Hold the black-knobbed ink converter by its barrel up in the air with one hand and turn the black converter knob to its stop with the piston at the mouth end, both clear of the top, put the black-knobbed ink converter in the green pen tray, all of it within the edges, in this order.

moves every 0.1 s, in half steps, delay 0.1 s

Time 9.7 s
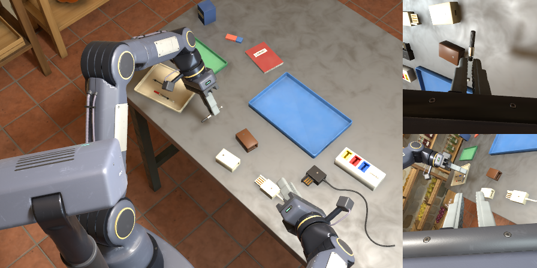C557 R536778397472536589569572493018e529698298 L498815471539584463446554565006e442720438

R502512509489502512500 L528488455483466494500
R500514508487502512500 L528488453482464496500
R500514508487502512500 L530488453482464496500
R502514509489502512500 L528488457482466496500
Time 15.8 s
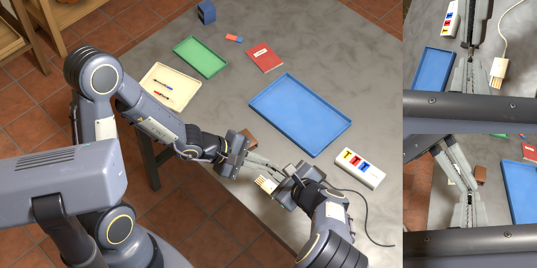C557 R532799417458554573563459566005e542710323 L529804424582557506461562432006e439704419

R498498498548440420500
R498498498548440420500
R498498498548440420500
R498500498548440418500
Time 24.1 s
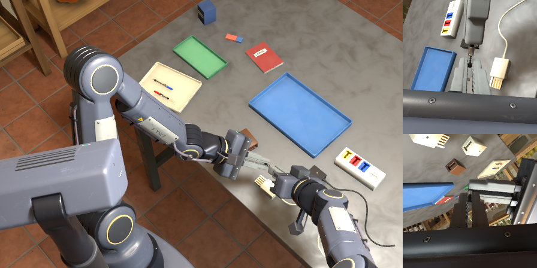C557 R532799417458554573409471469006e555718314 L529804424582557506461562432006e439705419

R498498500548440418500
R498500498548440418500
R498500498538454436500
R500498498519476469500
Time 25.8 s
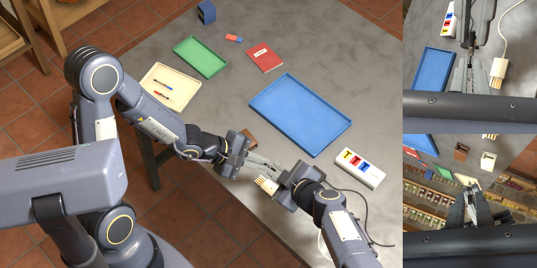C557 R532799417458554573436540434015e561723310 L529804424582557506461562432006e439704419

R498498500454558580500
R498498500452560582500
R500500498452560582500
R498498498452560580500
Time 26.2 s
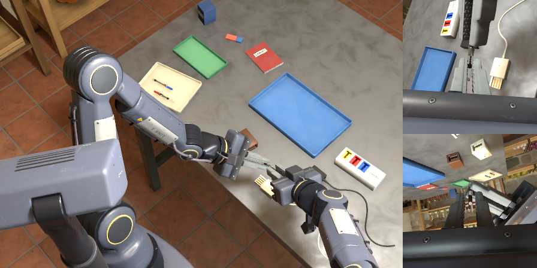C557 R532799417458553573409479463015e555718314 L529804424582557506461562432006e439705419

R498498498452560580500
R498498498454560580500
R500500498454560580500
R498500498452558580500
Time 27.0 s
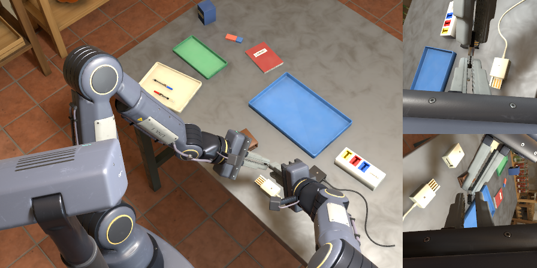C557 R532799417458554573497419558015e546712321 L529804424582557506461562432006e439705419

R498498498454560580500e480490516
R498498498452560580500
R498498500452560580500
R498500498452560580500
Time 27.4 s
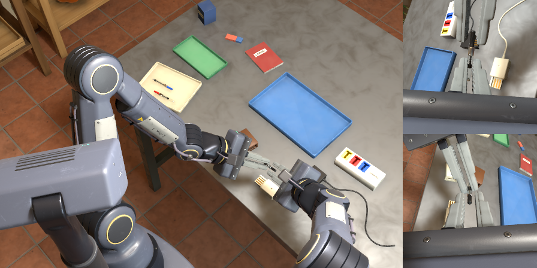C557 R532799417458554573563459567015e541710324 L529804424582557506461562432006e439704419

R498500498454560582500
R498500498454560582500
R500498498452560582500
R498498498452560582500
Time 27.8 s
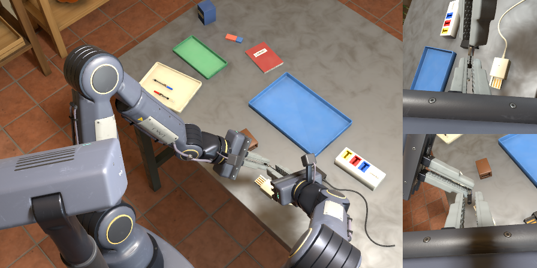C557 R532799417457554573590523536015e539709326 L529804424582557506461562432006e439704419

R498498498452560582500
R498498500452560582500
R500498500452562582500e483498513
R500498498462550565500
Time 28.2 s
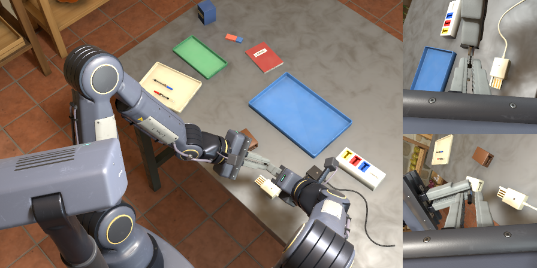C557 R532799417457553573565574484015e537709327 L529804424582557506461562432006e439704419

R498498498481524533500
R498498498496506509500
hold
hold
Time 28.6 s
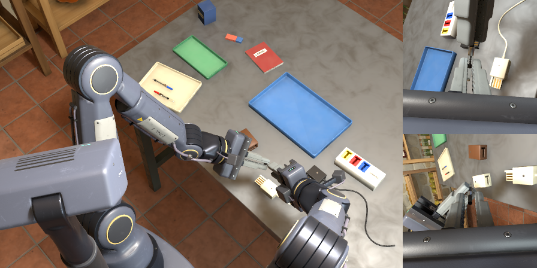C557 R532799417457553573534584459015e535708329 L529804424582557506461562432006e439704419

R498498498500500500492
hold
hold
hold
hold
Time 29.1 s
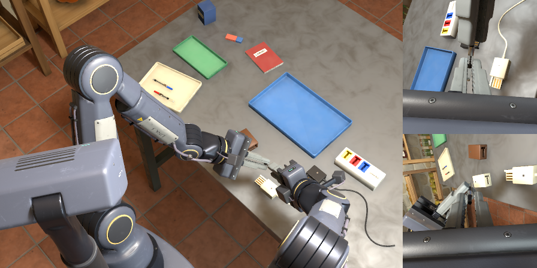C557 R532799417457553573534584458006e535708329 L529804424582557506461562432006e439704419

hold
R500498498510488482500
R500498498529464451500
R500498498542448429500
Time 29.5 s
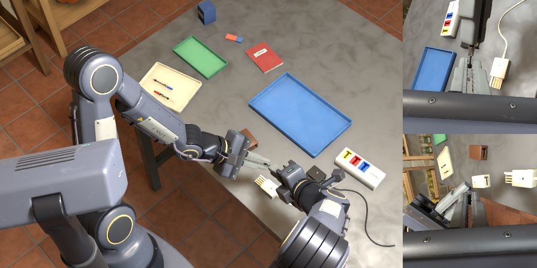C557 R532799417457553573543583465005e535708328 L529804424582557506461562432006e439704419

R500500498548440418500
R498498498548442418500
R498498498548440416500
R498498498546440420500e509502496
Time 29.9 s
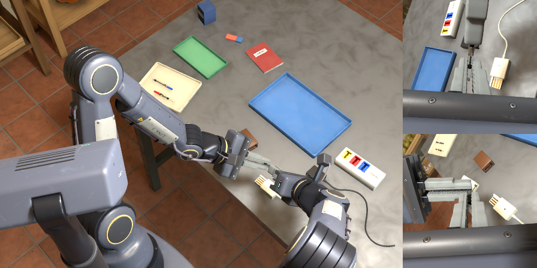C557 R532799417458554573587547516005e538709326 L529804424582557506461562432006e439705419

R500498498548440420500
R500500498548440420500
R500500498548440420500
R498498498548440418500
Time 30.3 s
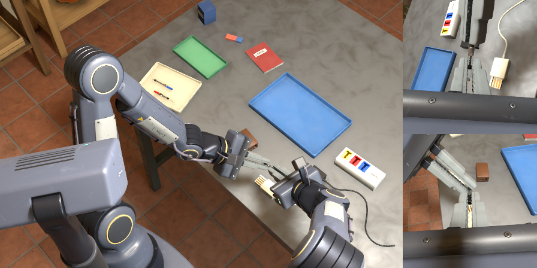C557 R532799417458554573579483559005e540710325 L529804424582557506461562432006e439704419

R498498498548440418500
R498498498548440416500e512506492
R500498498546440420500
R498498498546442420500
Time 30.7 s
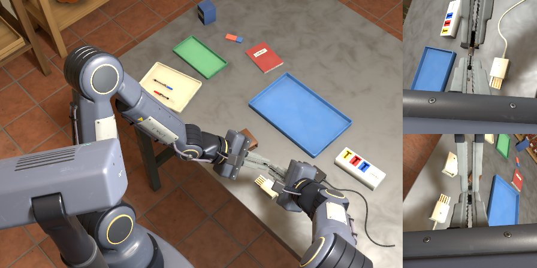C557 R532799417458554573524429566005e543711322 L529804424582557506461562432006e439704419

R498498498548440418500
R498500498548440418500
R500500500548440420500
R500498498548440420500
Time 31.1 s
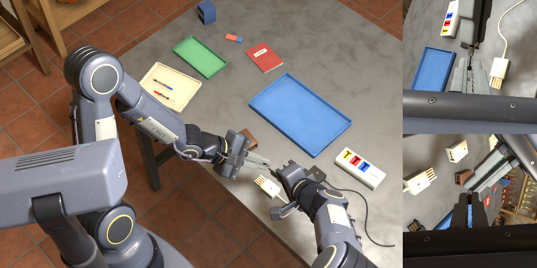C557 R532799417458554573454418534005e547712319 L529804424582557506461562432006e439704419

R500498498546440418500
R498498498546440418500e519512488
R498500498548440418500
R498500498548440418500
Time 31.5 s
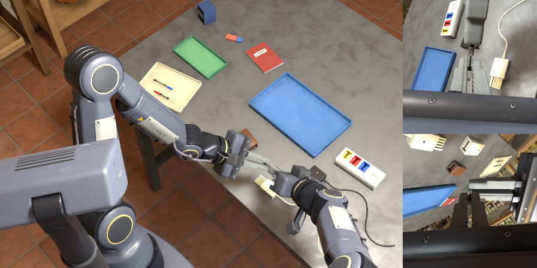C557 R532799417458554573412456482005e552715316 L529804424582557506461562432006e439704419

R500498498548442420500
R498498498546440420500
R498498500548440418500e521520486
R498498500538452435500
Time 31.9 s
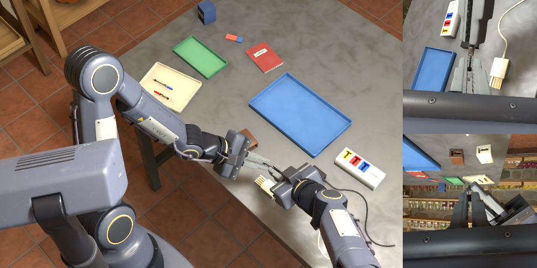C557 R532799417458554573423520440005e558720312 L529804424582557506461562432006e439704419

R498498498519476467500
hold
hold
R500500500500500500509
hold
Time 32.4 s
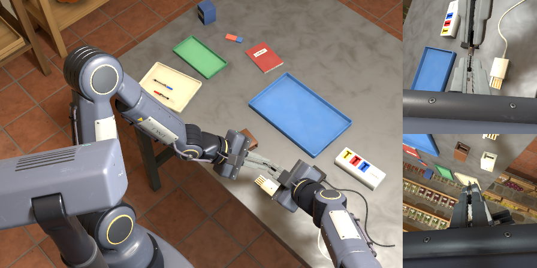C557 R532799417458554573440544433006e560721311 L529804424582557506461562432006e439704419

hold
R498498498
hold
hold
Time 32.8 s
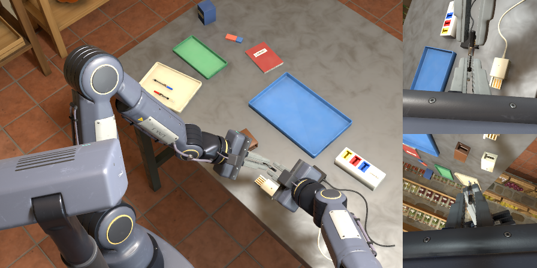C557 R533799418458554573440544433015e560722311 L529804424582557506461562432006e439704419

R498500498497504505500
R498500498483524533500
R498498498464546562500
R498498500455558576500
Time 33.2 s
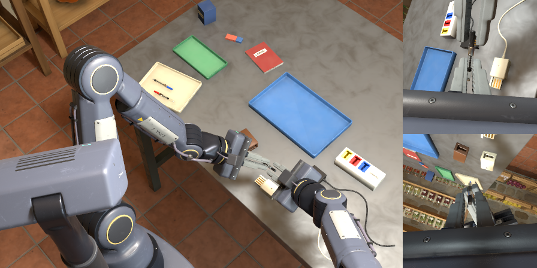C557 R532799417458553573432535435015e559721311 L529804424582557506461562432006e439704419

R500498500452560580500
R498500498454558580500
R500498498452560582500
R498498498452560582500
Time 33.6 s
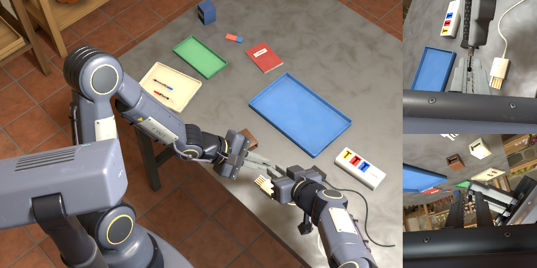C557 R532799417458553573409472469015e554717315 L529804424582557506461562432006e439704419

R498498500454560580500
R498500498454560580500
R500500498452560582500e473486521
R498498498454558582500
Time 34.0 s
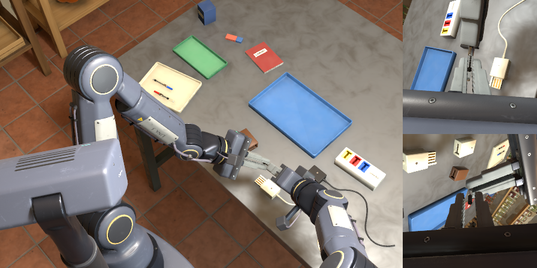C557 R532799417458554573440423522015e549714318 L529804424582557506461562432006e439704419

R498498500454560582500
R498498498452560582500
R498498498452558580500
R500498498454560580500
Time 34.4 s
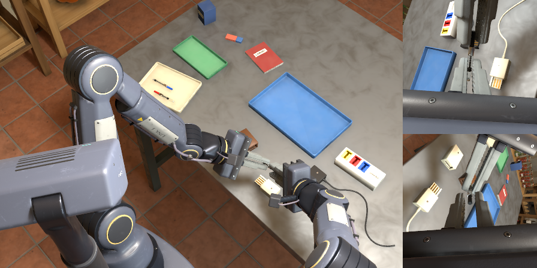C557 R532799417458554573514425564015e544711322 L529804424582557506461562432006e439705419

R500500498452560582500
R498498500452560582500
R498498500454560582500
R498500498454560582500
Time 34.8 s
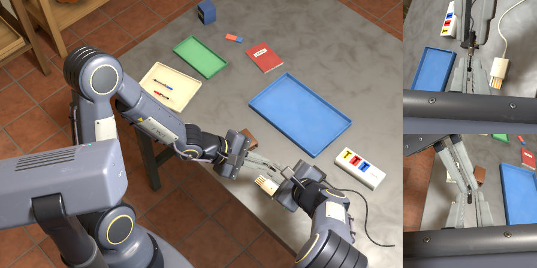C557 R532799417457554573568467565015e541710324 L529804424582557506461562432006e439705419

R498500498452560582500e482494517
R498498498452558580500
R498498498452560580500
R500500498452560582500
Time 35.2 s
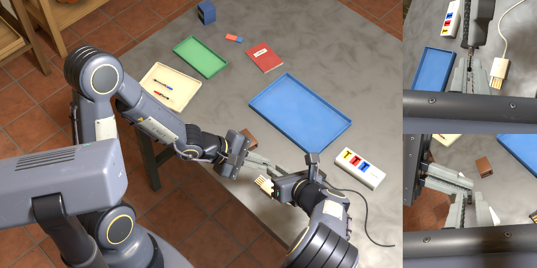C557 R532799417457554573590532530015e538709326 L529804424582557506461562432006e439704419

R500498498454560580500
R498498500454560580500
R498498498455556576500
R498498498471534549500
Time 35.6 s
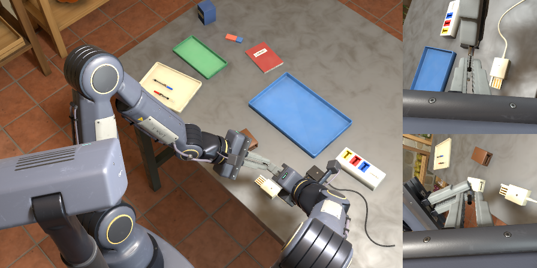C557 R532799417458553573557578476015e536708328 L529804424582557506461562432006e439704419

R500498498490514518500
hold
hold
R498498498500500500493
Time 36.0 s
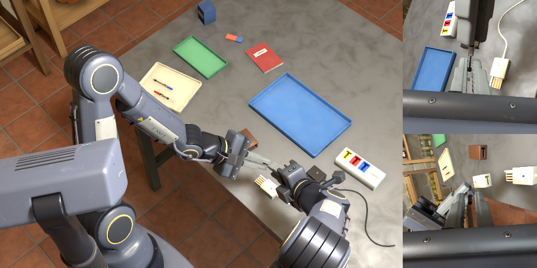C557 R532799417458553573534584459015e535708328 L529804424582557506461562432006e439704419

hold
hold
hold
R500498498500500498497
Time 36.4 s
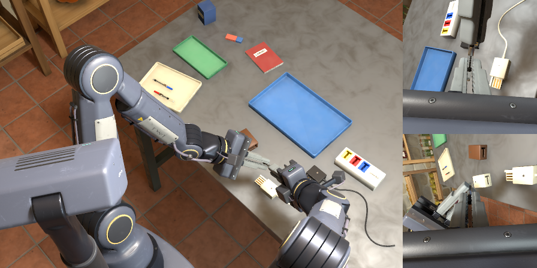C557 R532799417458553573534584459006e535708328 L529804424582557506461562432006e439704419

hold
R500498498503496495500
R498500498519476469509
R498500498536454438500e504502499
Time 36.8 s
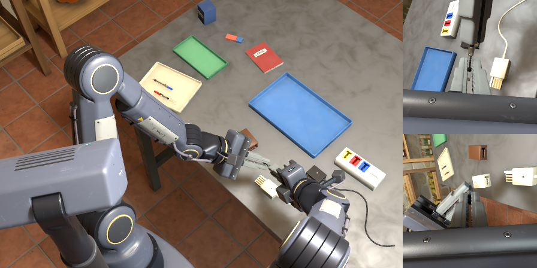C557 R532799417458553573538584461005e535708328 L529804424582557506461562432006e439704419

R498498498545442422500
R500498498548440418500
R500498498548440418500
R500498498548440418500
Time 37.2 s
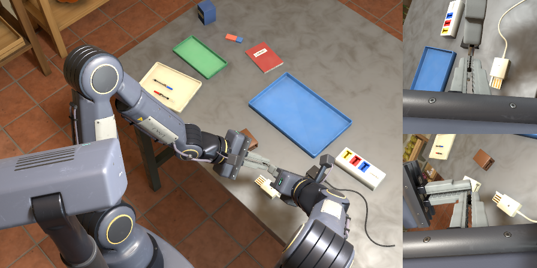C557 R532799417458554573584554509005e537709327 L529804424582557506461562432006e439704419

R498498498548440420500
R498500498548440420500e511504494
R498500498548442420500
R498498498548442420500
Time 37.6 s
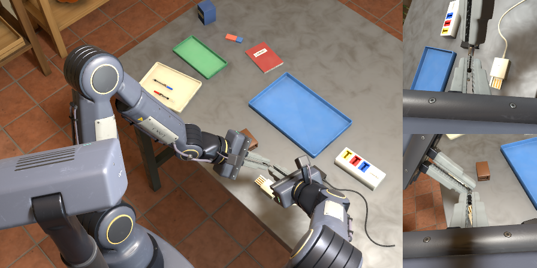C557 R532799417457554573583491555006e540709325 L529804424582557506461562432006e439704419

R500498498548440418500
R500498498546440418500
R498500498548440416500
R498498498548440420500
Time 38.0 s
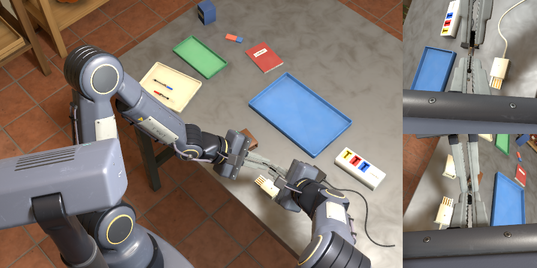C557 R532799417458554573532434568006e543710323 L529804424582557506461562432006e439704419

R498498498548440420500
R500498500548440418500e514508493
R498500498548440418500
R498498498548440418500
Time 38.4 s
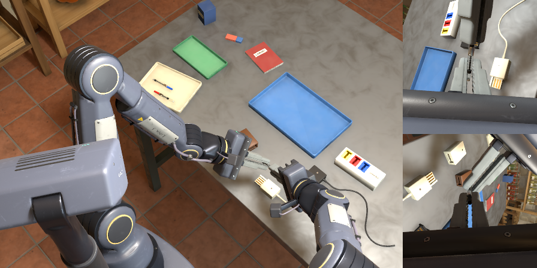C557 R532799417458553573454418534006e547713320 L529804424582557506461562432006e439704419

R498498498546442418500
R500498498548440416500
R498500498548440418500
R500500498548440418500
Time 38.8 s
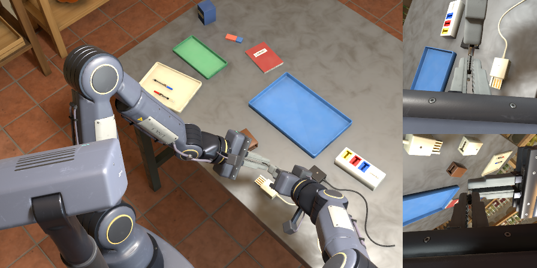C557 R532799417458554573415449489006e551714317 L529804424582557506461562432006e439704419

R500498498548440418500
R498498498548440420500
R498498500548442420500
R498498500545444424500e521520488
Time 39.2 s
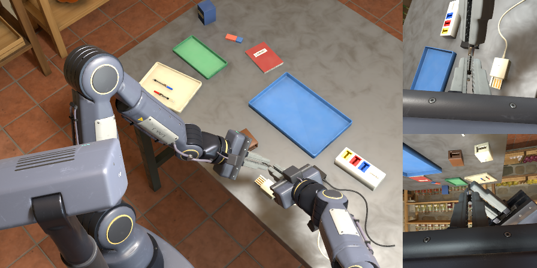C557 R532799417457553573418512444006e556719313 L529804424582557506461562432006e439704419

R500498498529464451500
R498498498512486480500
hold
hold
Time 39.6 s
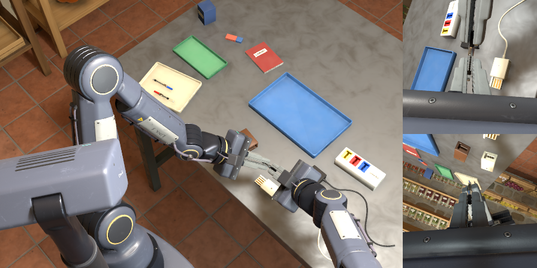C557 R532799417458553573440544433006e559721311 L530804424582557506461562432006e439704419

R498500500500500500510
R500500500500500500509
hold
hold
R498498498
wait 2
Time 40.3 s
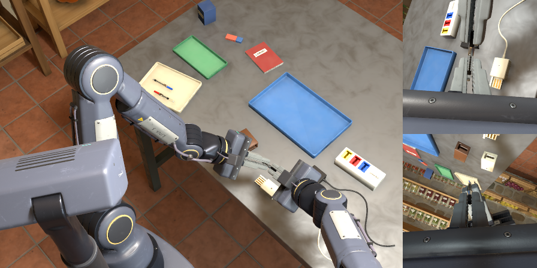C557 R532799417458553573440544433006e559722311 L530804424582557506461562432006e439704419

hold
hold
hold
R498500498497504505500
R498500498481524533500
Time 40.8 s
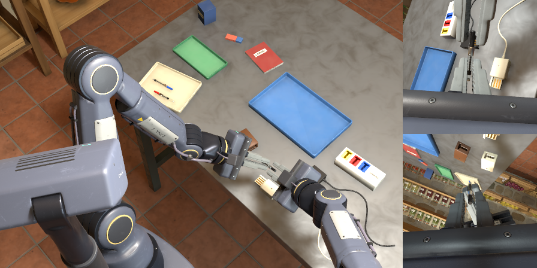C557 R532799417458553573440544433015e559721311 L529804424582557506461562432006e439704419

R498498498464544562500
R498496500455556576500
R500498500452560580500
R498500500452560580500
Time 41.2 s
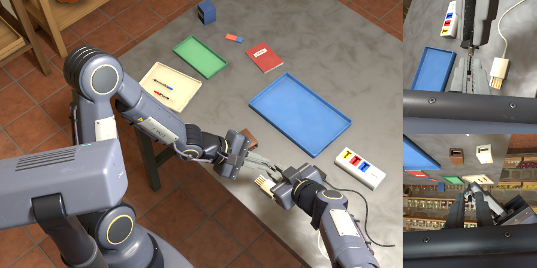C557 R532799417458553573415504448015e556719313 L529804424582557506461562432006e439704419

R498500498454560582500e473482521
R498498498454560582500
R498498498454558582500
R498498498454558580500
